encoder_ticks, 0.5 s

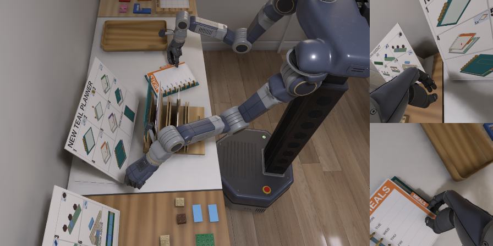R joints 19 31 -22 76 13 -96 58, 519 -194 35, -24 52 -82, 55 -63 -55, 14, tips 15 34 124, 26 64 126, 6 62 125, -10 43 57, -22 42 52. L joints 9 36 29 77 -16 -67 -2, 567 468 96, 5 3 -100, -80 -60 -6, 8, tips 15 -36 125, 23 -58 126, 6 -58 125, -10 -40 66, -22 -39 59. Torso joints 582. Base. Camera 393 878 1075, 3 -57 -82, -99 -11 4
2260,2395,1794,2914,2195,952,2711,14,15,34,124,26,64,126,6,62,125,-10,43,57,-22,42,52,2152,2452,2376,2919,1871,1282,2026,8,15,-36,125,23,-58,126,6,-58,125,-10,-40,66,-22,-39,59,582,0,0,2048

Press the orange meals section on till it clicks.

2255,2369,1767,2957,2130,972,2731,33,15,24,124,23,71,125,6,71,126,-10,41,64,-21,38,58,2152,2452,2376,2918,1871,1282,2026,8,14,-35,124,23,-59,126,6,-58,125,-10,-40,66,-22,-39,59,582,0,0,2048
